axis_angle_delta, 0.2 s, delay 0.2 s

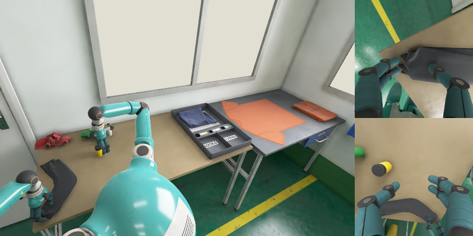R 370 -241 952, 0 0 -100, -89 46 0, 59, tips 0 -39 145, 12 37 147, -12 38 147. L 436 109 824, 0 -2 -100, 34 -94 2, 59, tips 0 39 146, 12 -37 147, -12 -37 147. Base. Camera -244 396 1727, 23 -80 -55, -94 -33 8

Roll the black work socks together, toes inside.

right position: 0.0 0.0 0.0; rotation: 0.03 1.00 0.07 0.1; gripper: 6.0; thumb: 0.0 0.0 0.0; index: 0.0 0.0 0.0; middle: 0.0 0.0 0.0
left position: 0.0 0.0 -0.2; gripper: 6.0; thumb: 0.0 0.0 0.0; index: 0.0 0.0 0.0; middle: 0.0 0.0 0.0
base: 0.0 0.0 0.0
